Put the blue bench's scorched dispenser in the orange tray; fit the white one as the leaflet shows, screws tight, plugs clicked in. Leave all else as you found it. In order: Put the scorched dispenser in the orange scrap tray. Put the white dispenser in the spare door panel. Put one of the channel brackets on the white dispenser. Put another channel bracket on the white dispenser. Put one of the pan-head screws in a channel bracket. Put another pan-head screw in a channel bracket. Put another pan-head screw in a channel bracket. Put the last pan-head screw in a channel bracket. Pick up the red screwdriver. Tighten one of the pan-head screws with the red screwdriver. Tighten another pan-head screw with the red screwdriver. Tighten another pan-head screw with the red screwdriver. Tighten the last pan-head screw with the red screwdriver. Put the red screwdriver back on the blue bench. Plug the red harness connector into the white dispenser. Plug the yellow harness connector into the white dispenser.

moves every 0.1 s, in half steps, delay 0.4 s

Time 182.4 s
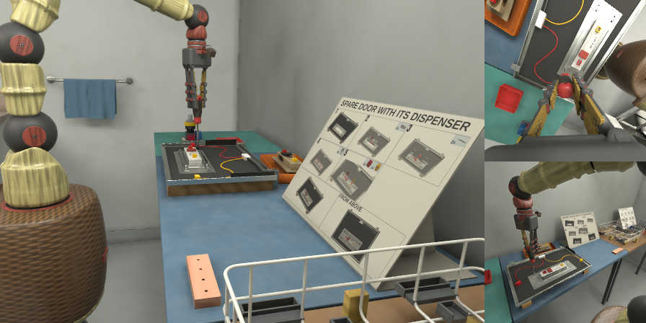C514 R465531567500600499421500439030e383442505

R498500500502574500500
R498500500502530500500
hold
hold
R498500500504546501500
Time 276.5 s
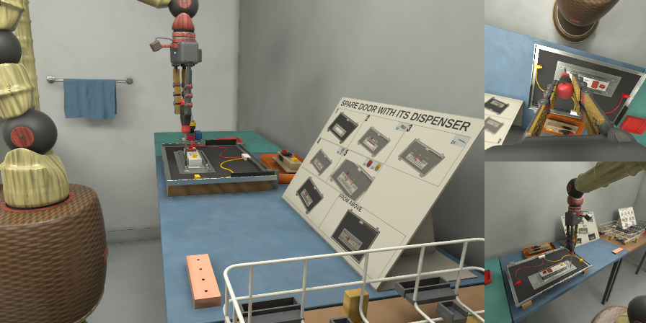C514 R463529511500600500440500580030e363438489

R497496495500378500500
R499496496500378500500
R498498498500388500500
R498504498500426500500
R498508498
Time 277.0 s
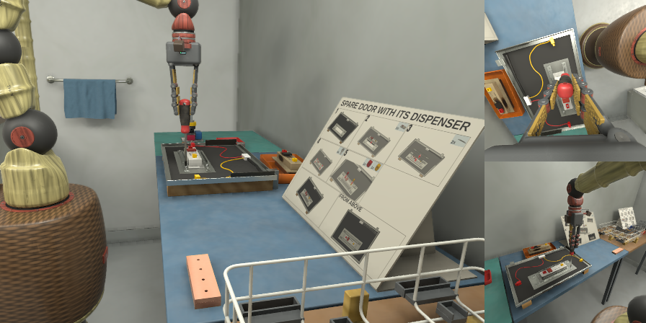C514 R463529511500600500401500486030e363438489

R498506498
hold
hold
R498500498502548500500
R496500497502596500500
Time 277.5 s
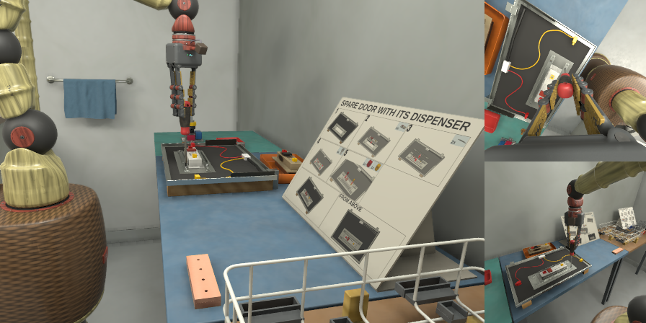C514 R463531511500600500429500429030e363439489

R496500499502620500500
R498500500502622500500
R498500500502622500500
R498500500502622500500
R498500500502622500500
R498500500502622500500
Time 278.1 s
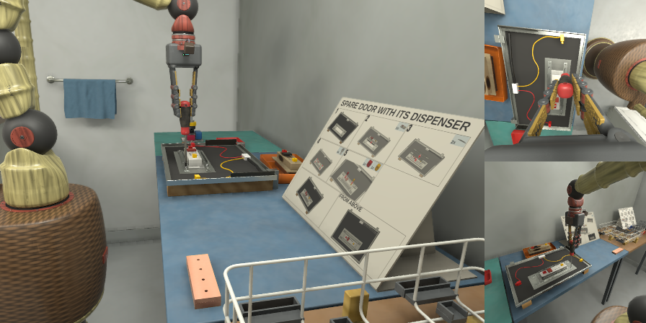C514 R463531511500600500403500474030e363439489

R500500500502622500500
R500500500502624498500
R498500500502624498500
R498500498502622498500
R500500498502622498500
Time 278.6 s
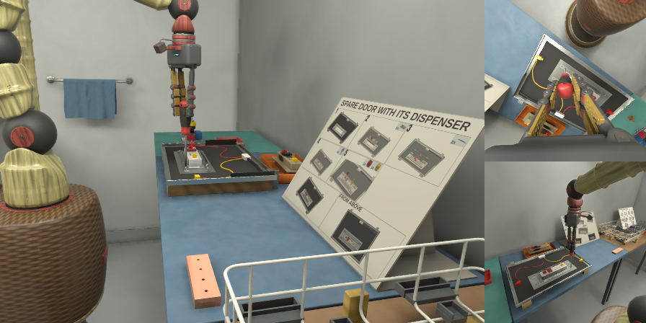C514 R463531511500600499431501572030e363439489

R500500498502622498500
R500500498502622498500
R498500498502622498500
R498500498500622498500
R498500498500622498500
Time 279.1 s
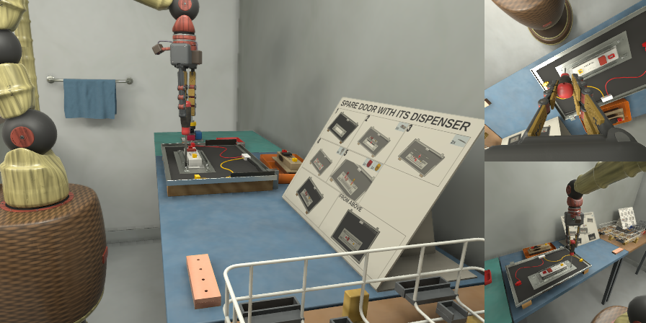C514 R463531511499600499530501595030e364439489

R498500498500624498500
R499500496500624498500
R499500496500622498500
R499500496500614498500
R498500498500576498500
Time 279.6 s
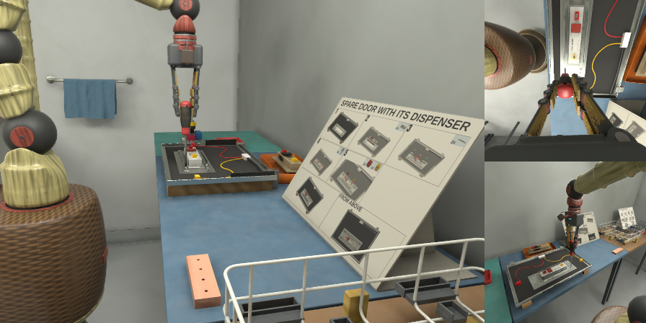C514 R463531511499600499598501520030e364439489

hold
hold
hold
R498494498
R498488498500492498500
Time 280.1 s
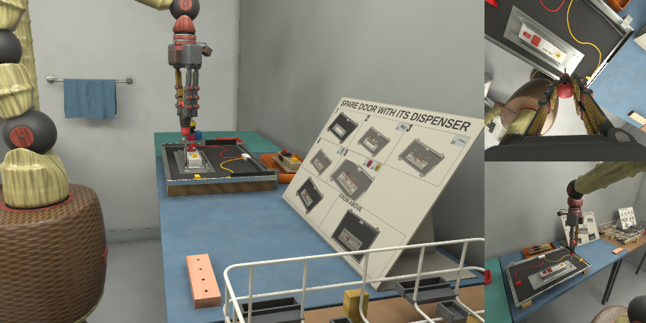C514 R463531511499600500573500431030e364439489

R498486498500454498500
R498490498500410498500
R498496498500384500500
R498498498500378502500
R498496498500378502500
R498496500500380500500
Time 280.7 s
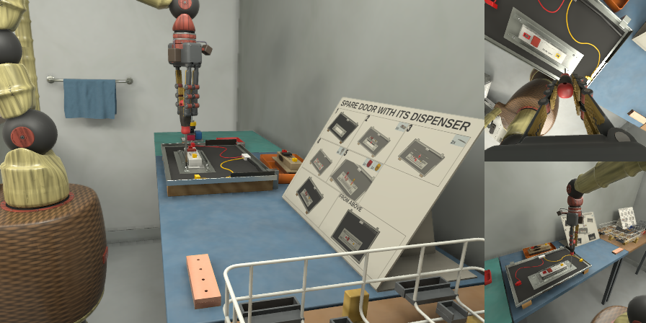C514 R463530511500600500579500439030e363438489

R498496500500380500500
R496496499500380500500
R496496497500378500500
R496496497500378500500
R496496497500378500500
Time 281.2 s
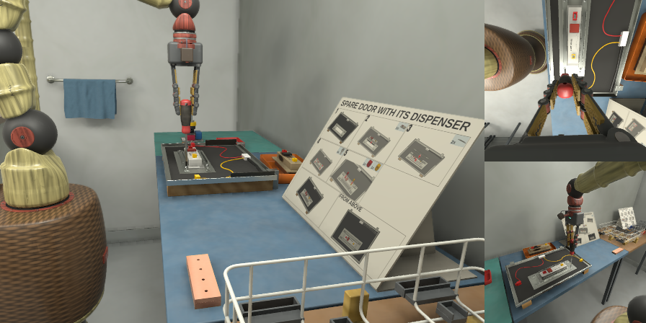C514 R463529511500600500593500538030e363438489

R498498498500380500500
R498498498500380500500
R496498497500378500500
R496496497500378500500
R497496495500378500500
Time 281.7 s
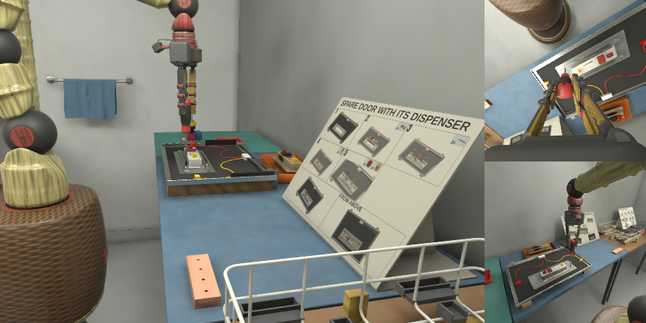C514 R463529511500600500511500599030e363438489

R499496496500380500500
R499496496500380500500
R498496498498378500500
R496496497500378500500
R496496497500378500500
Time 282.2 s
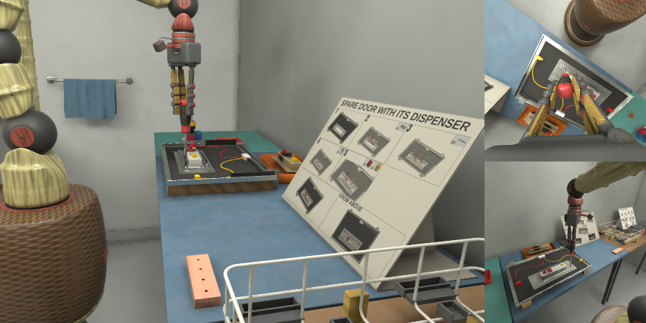C514 R463530511500600500418500557030e363438489

R499498496500388500500
R499504496500426498500
R498508498500478498500
R498506498500542500500
R498500500502592500500
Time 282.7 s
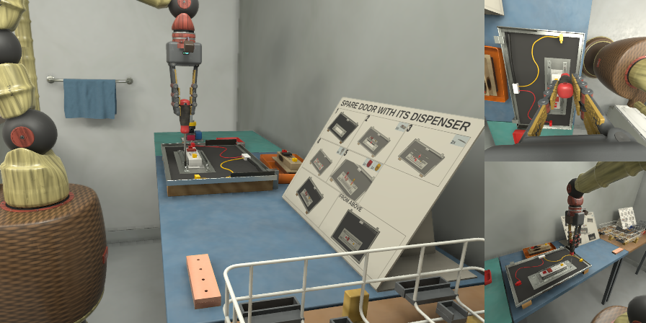C514 R463529511499600500410499456030e363438489

R498500500502618500500
R498500500502624500500
R498500500502626500500
R498500500502626500500
R498500500502624500500
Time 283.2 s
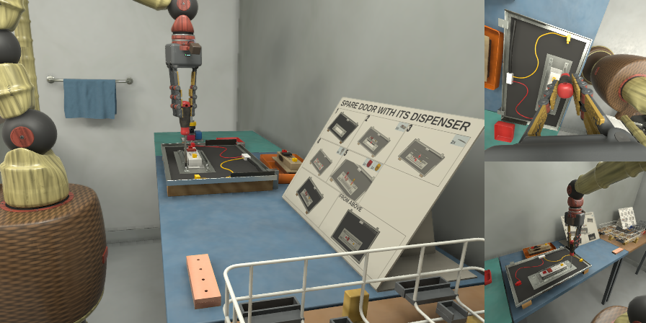C514 R463531511500600500411500454030e363439489

R498500500502616500500
R498500500502578500500
hold
hold
hold
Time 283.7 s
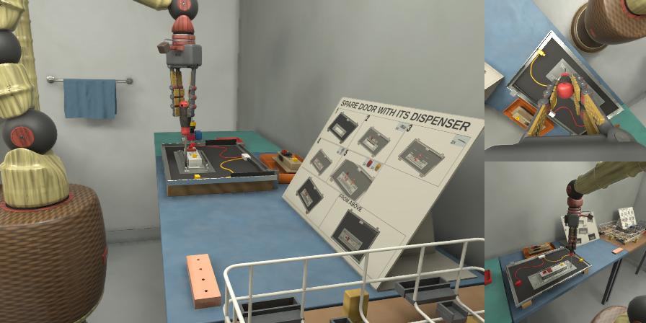C514 R463531511500600499418501557030e363439489

R498500498502540498500
R498500500502578498500
R500500500502598498500
R500500500502600500500
R500500498502600498500
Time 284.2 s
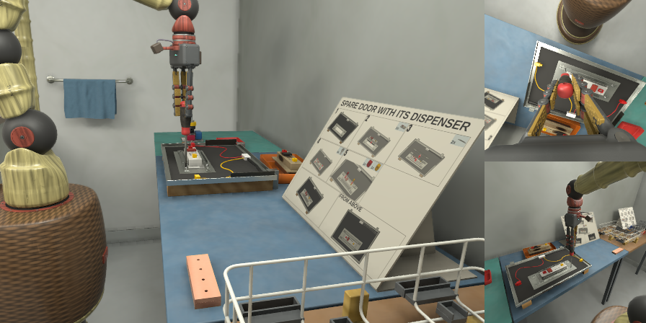C514 R463531511500600499441501581030e364439489

R498500498502600498500
R498500498502602498500
R498500498502596498500
R498500498502564498500
R498500498502530498500
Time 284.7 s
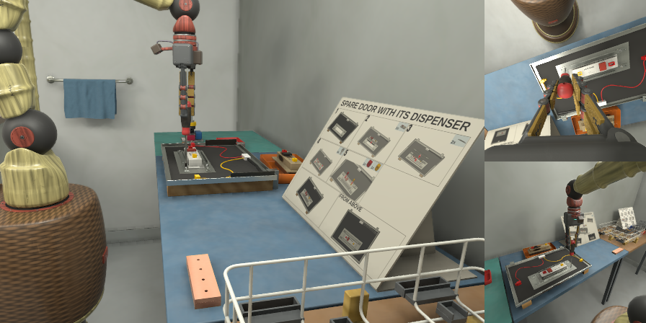C514 R463531511499600499512501599030e364439489

hold
hold
R498500500502552498500
R498500498500596498500
R498500498500620498500
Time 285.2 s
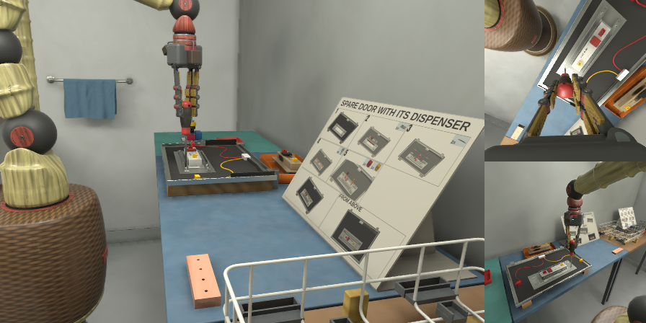C514 R463531511499600499566501576030e364439489

R498500498502614498500
R498500498502578498500
R498500498502538498500
hold
hold
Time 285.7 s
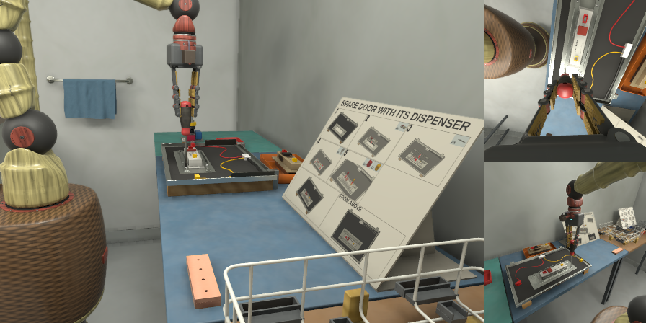C514 R463531511499600499594501535030e364439489

R500500498500544498500
R498500498500574498500
R498500498500564498500
hold
hold
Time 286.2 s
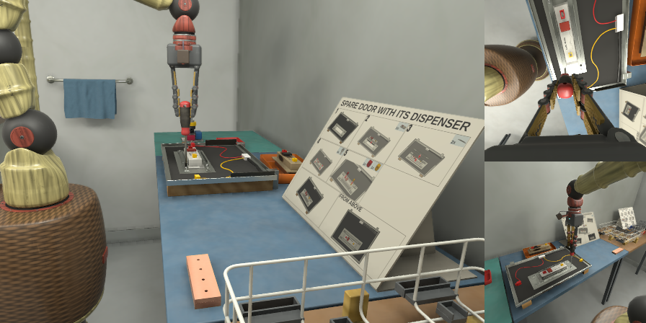C514 R463531511500600500600500505030e364439489

hold
R501486496502498498500
R503474496502482498500
R506470499500446498500
R506478501500412500500
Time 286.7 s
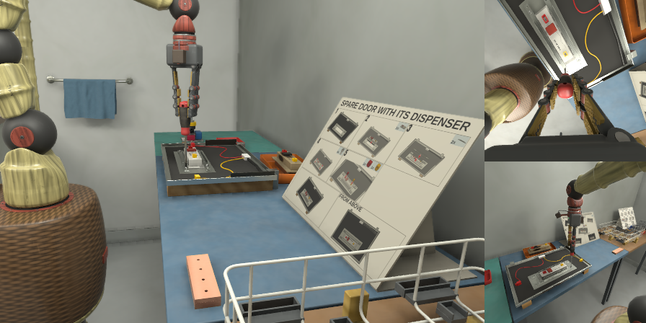C514 R463531511500600499596500473030e364439489

R510486502500394500500
R512490500500390500500
R511490498500390500500
R508490500500390500500
R508488500500390500500
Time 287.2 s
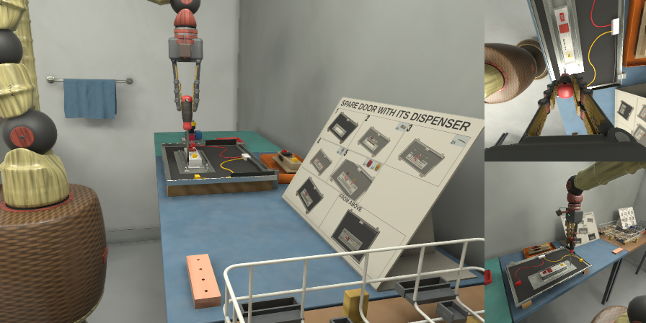C514 R465526511500600500599500517030e364438489

R510490500500390500500
R512490500500390500500
R512490500500390500500
R510490500500390500500
R508490500500392498500
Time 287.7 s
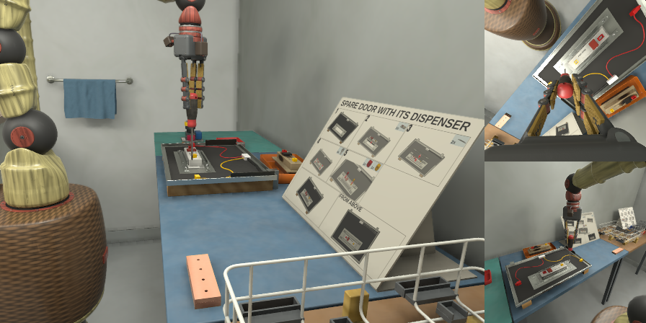C514 R468525512500600500541500591030e367438490

R508490500500392498500
R510488500500390500500
R510490500500390500500
R512490500500390500500
R510490500500390498500
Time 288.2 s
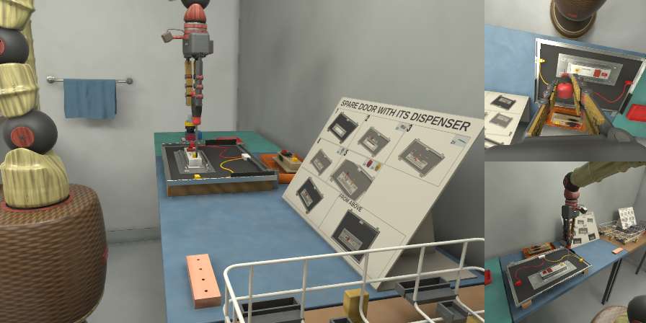C514 R471523512500600500449500586030e370438491

R510488502500390498500
R508490502500390500500
R510490500498390500500
R512490500500390500500
R510490500500392500500
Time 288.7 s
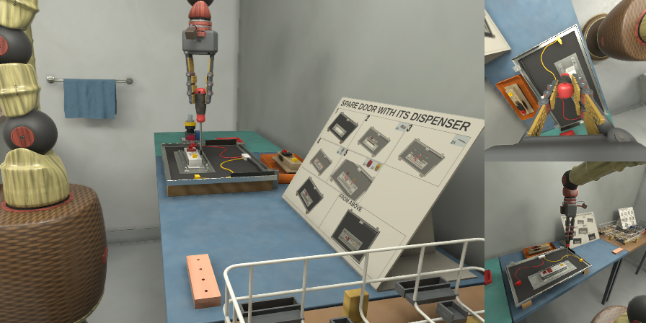C514 R474521513500600500400500506030e372438491

R508496500500402500500
R506504499500416498500
R504506499500448498500
hold
R498496498500496500500
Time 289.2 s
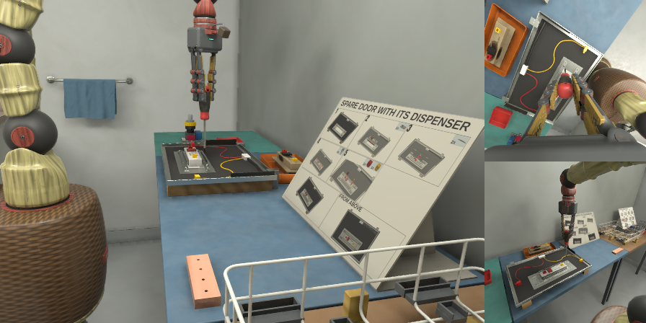C514 R477520514500600500438499422030e376439492

hold
hold
hold
hold
hold
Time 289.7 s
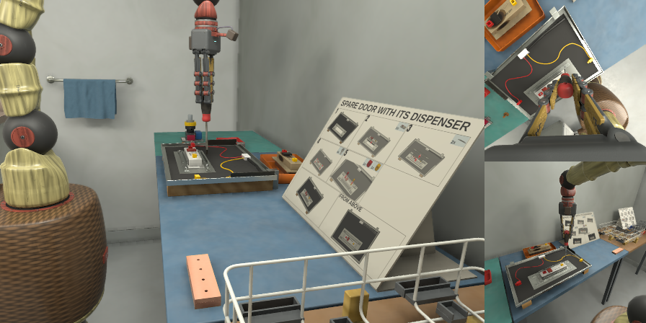C514 R478521514500600500465500406030e376439492

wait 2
R498510498
R498522498
R498528498
R498522498
R498516498
R498512498
R498508498
R498508498
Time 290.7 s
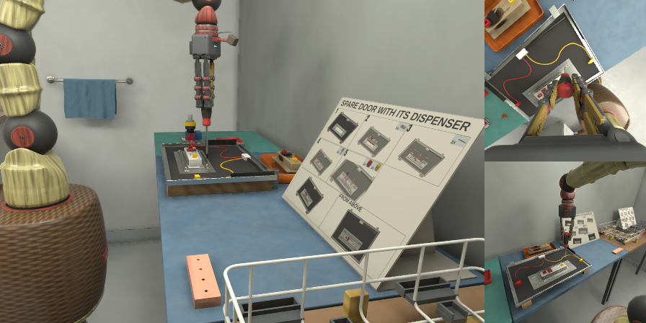C514 R478525514500600500465500406030e377439492

R498506498
R496506497502508500500
R496504497500548500500
R496504499500590500500
R498504500500616502500
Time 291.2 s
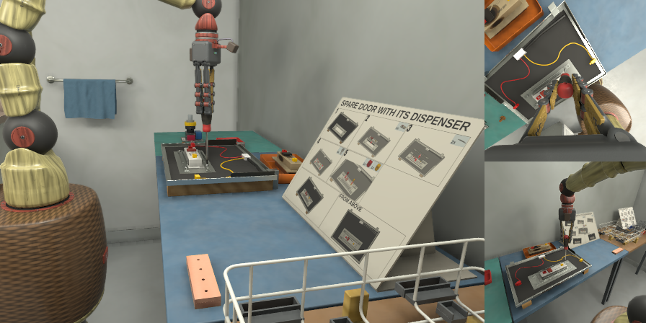C514 R478529514500600500465500406030e378440492

R498504500502622502500
R498504500502622500500
R496504499502622500500
R496502499502622500500
R498502500502622500500
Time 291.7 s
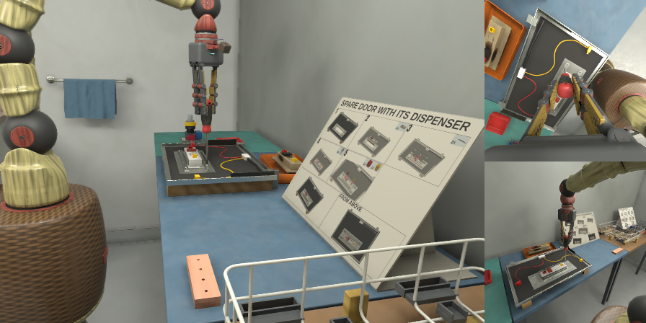C514 R478529514501600500423500436030e378440492

R498502500502622500500
R498502500502622500500
R498502500502622500500
R500502500502622500500
R500502500502622500500
